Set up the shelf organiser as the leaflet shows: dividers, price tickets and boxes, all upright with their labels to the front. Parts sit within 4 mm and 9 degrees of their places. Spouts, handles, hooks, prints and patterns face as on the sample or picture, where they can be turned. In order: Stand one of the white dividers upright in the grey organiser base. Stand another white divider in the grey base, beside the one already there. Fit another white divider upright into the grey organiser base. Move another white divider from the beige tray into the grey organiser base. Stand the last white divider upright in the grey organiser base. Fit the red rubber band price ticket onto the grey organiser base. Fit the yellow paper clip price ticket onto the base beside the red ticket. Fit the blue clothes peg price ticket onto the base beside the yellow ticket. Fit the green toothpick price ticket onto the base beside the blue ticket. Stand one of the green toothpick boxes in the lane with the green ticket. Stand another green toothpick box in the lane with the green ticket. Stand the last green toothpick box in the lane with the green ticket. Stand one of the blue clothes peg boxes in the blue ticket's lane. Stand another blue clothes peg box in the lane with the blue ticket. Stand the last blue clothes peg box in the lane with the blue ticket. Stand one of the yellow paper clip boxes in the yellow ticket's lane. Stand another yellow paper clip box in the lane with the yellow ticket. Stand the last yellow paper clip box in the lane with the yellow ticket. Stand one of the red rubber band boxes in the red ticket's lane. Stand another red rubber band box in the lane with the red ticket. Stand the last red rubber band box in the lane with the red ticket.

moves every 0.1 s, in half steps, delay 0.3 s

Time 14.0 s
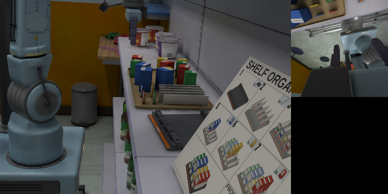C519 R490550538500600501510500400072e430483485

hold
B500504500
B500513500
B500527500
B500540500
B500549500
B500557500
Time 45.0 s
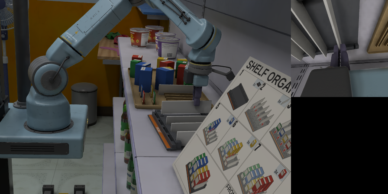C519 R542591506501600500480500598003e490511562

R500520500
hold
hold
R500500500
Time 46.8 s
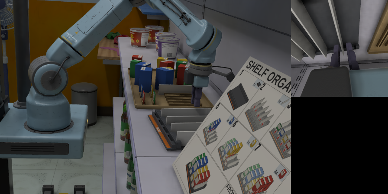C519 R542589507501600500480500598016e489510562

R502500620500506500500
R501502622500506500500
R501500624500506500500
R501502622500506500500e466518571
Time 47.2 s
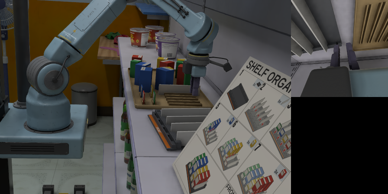C519 R543587525501600500483500598016e483509573

R501512616500506500500
R500520606500504500500
R500516575500502500500
R501506547500502500500
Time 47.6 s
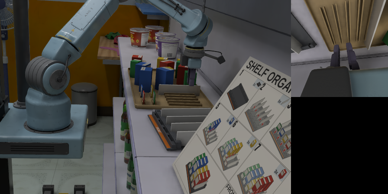C519 R543587551501600500487500599016e474511588

R502500523
R501500506
hold
hold
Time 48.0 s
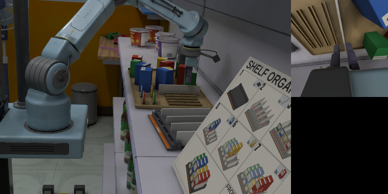C519 R543590569501600499490501599016e470515598

R500512500
R500526500
R500532502502500500500
R499530504
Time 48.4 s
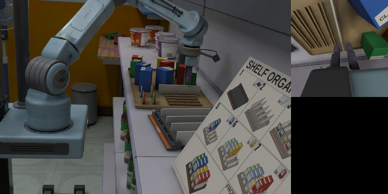C519 R543590570501600499490501599016e470515598

R500518502
R500506502
hold
R500500500500500500484
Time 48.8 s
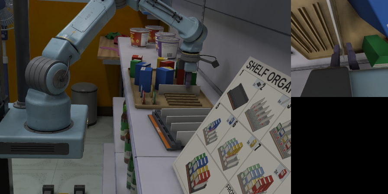C519 R543596570501600500490500599016e472518600

R500500500
hold
hold
hold
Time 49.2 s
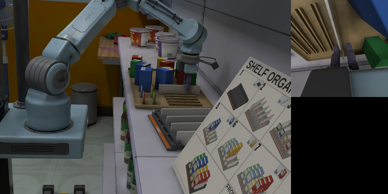C519 R543597570501600500490500599012e472518600

hold
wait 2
R500486500
R500470498
R499452486
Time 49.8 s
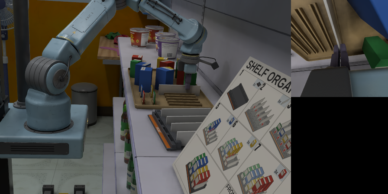C519 R543597571501600500490500599003e472518600

R498444469
R497458440500498500500
R496478414500494502500
R495494395500494502500
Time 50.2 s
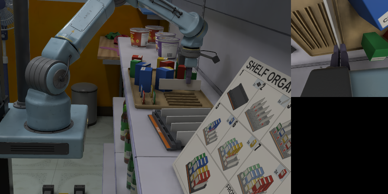C519 R543590569501600500490500599003e470515598

R493498387500494500500
R493500385500494500500
R495502387500494500500
R496508393498494500500
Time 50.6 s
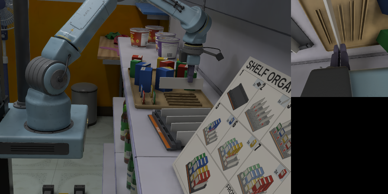C519 R542585549500600500486500599003e473510588

R494516403498494500500
R495522428
R498524457500498500500
R499514482
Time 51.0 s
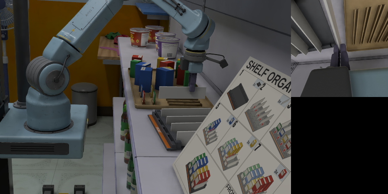C519 R540586525500600500482500598003e480508575

R499504494
hold
R500500502
hold
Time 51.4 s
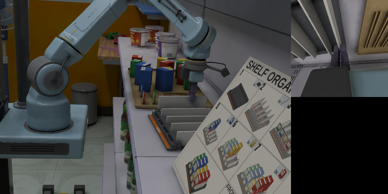C519 R540590517500600500480500598003e485509569

hold
R500506500
R500512500500500498500
R500518500
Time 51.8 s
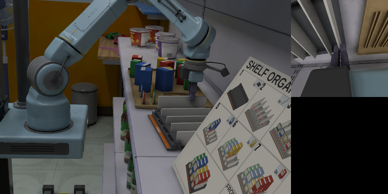C519 R540590517500600500480500598003e485509569

R500522500
R502522500
R500518500
R500510500
